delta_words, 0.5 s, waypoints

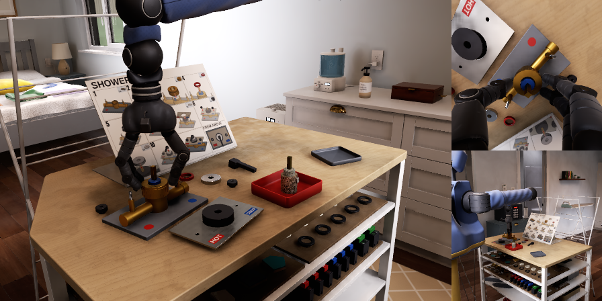R -168 336 787, -1 100 1, -100 -1 -3, 55, tips 0 -39 177, 15 39 178, -15 38 178. Camera 420, -1 33 94, 100 4 0

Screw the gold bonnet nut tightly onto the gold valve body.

R left 1 up 3 ccw 51 open 3t500500500i500501500m500501500
